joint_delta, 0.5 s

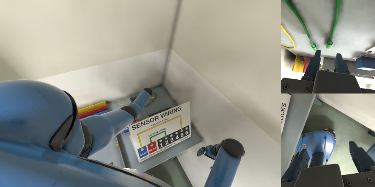R joints 4 -4 119 0 -115 -4, 396 -236 131, 0 0 -100, 0 -100 0, 94. L joints 5 35 36 -30 -102 -45, 494 360 44, -51 45 -73, -67 -74 0, 34. Torso joints 803. Base. Head 29 51. Camera 97 37 874, 55 30 -77, 48 -88 0

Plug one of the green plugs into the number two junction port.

L507504479512527509489 B500500500
